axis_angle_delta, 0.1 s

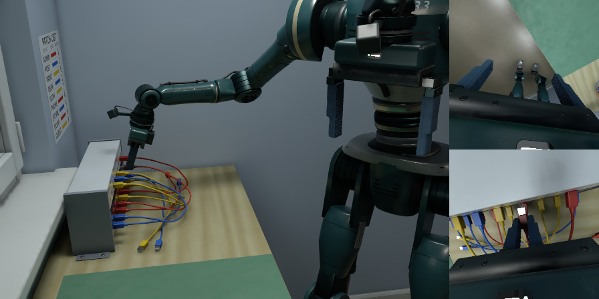R 348 -644 138, 26 -21 -94, -63 -78 0, 14. L 524 181 426, 0 0 -100, 0 -100 0, 110. Base. Camera 1074 430 615, -68 -65 -33, -68 73 -4

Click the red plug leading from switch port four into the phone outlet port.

right position: 0.7 -0.5 -0.1; rotation: -0.49 -0.45 -0.75 0.1; gripper: 0.0
left position: 0.0 0.0 0.0
base: 0.0 0.0 0.0
